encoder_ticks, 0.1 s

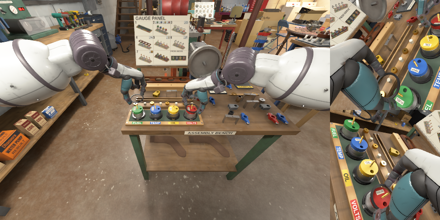R joints 124 58 -88 121 76 -55 22, 688 -126 77, 1 0 -100, 71 70 1, 38, tips 22 17 153, 21 94 154, 9 56 79. L joints 114 55 -70 119 71 -69 28, 710 134 116, 1 1 -100, -81 59 0, 37, tips 22 -19 153, 21 -97 154, 9 -56 79. Torso joints 274. Base. Head 0 43. Camera 262 0 448, 73 0 -68, 0 -100 0
3464,2709,1046,3422,2910,1419,2297,38,22,17,153,21,94,154,9,56,79,3343,2675,1254,3404,2855,1263,2363,37,22,-19,153,21,-97,154,9,-56,79,274,0,0,2048,2049,2537

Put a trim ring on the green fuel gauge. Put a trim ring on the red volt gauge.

3464,2709,1045,3421,2910,1419,2297,23,22,26,152,23,86,153,9,56,79,3319,2690,1256,3403,2906,1302,2259,22,22,-28,152,22,-89,154,9,-56,79,274,0,0,2048,2049,2537
